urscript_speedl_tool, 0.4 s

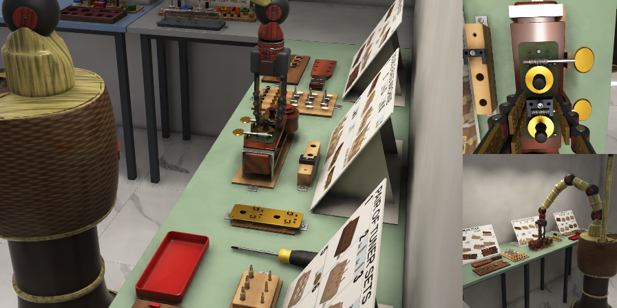R 94 664 1455, 0 100 0, -97 0 25, 39. Camera 779, 0 47 88, 100 0 0

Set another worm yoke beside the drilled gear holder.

speedl(in_tool([0.004, -0.003, -0.076, 0.00, 0.00, 0.00]), a=5)
rq_move(190)
